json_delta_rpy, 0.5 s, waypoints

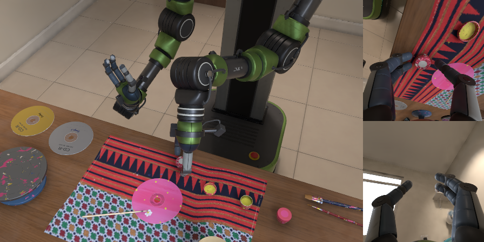R 438 -320 93, 10 -18 98, -42 -90 -12, 46, tips 0 -32 146, 12 31 147, -12 31 147. L 650 -27 28, 3 -10 -99, 91 42 -1, 45, tips 0 32 145, 12 -31 147, -12 -31 147. Camera 1110 140 702, -64 -24 -73, -36 93 1

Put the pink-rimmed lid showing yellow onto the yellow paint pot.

{"right": {"position": {"x": 0.0, "y": -0.1, "z": 0.0}, "grip": 0.36, "thumb": {"thumb_x": 0.0, "thumb_y": -0.4, "thumb_z": 0.0}, "index": {"index_x": 0.0, "index_y": 0.2, "index_z": -0.1}, "middle": {"middle_x": 0.0, "middle_y": 0.3, "middle_z": -0.1}}, "left": {"position": {"x": 0.1, "y": -0.4, "z": 79.2}, "thumb": {"thumb_x": 0.0, "thumb_y": -0.2, "thumb_z": -0.1}, "index": {"index_x": 0.0, "index_y": -0.1, "index_z": -0.1}, "middle": {"middle_x": 0.0, "middle_y": -0.1, "middle_z": -0.1}}}
